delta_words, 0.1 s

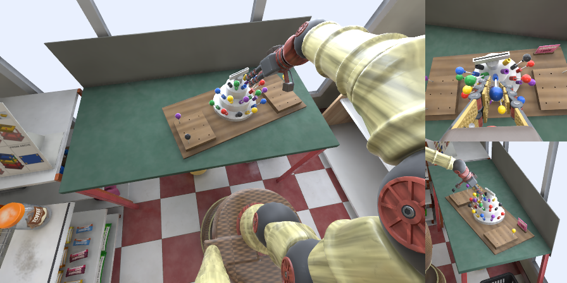R 162 473 527, -27 84 47, 91 5 42, 21. Camera 717, 0 88 47, 100 0 0

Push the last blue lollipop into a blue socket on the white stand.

R left 1 down 2 away 2 tipaway 0 close 9
